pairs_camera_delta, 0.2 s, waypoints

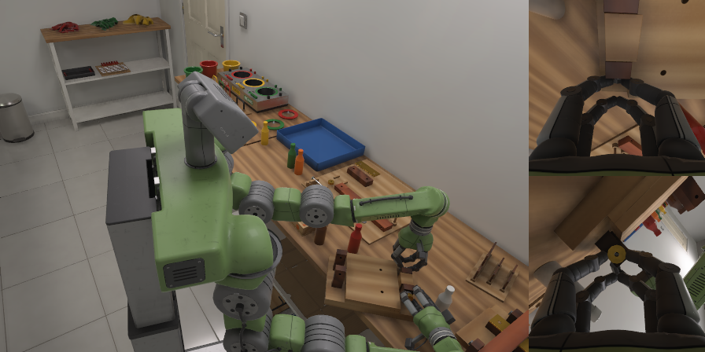R 427 338 1060, -3 -37 93, -71 -65 -28, 23, tips 18 -19 146, 18 19 146, -18 7 144, -18 -7 144. L 438 272 1164, -5 80 59, -98 -16 12, 6, tips 18 11 144, 18 -11 145, -18 -4 146, -18 5 145. Base. Camera 961, 4 -80 -59

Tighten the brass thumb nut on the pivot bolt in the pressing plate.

R: position x=-7 y=-3 z=-1 rotation rx=-5.1 ry=+14.0 rz=-19.4 grip=+3 thumb thumb_x=+0 thumb_y=-2 thumb_z=+0 index index_x=+0 index_y=+1 index_z=+0 middle middle_x=+0 middle_y=+2 middle_z=+0 ring ring_x=+0 ring_y=-2 ring_z=+0 | L: position x=+0 y=+0 z=+0 rotation rx=+0.0 ry=+0.0 rz=-0.1 grip=-6 thumb thumb_x=-1 thumb_y=-37 thumb_z=-27 index index_x=-1 index_y=+52 index_z=-54 middle middle_x=+0 middle_y=+52 middle_z=-58 ring ring_x=+0 ring_y=-52 ring_z=-56 | base forward=+0 left=+0 turn_left=+0.0
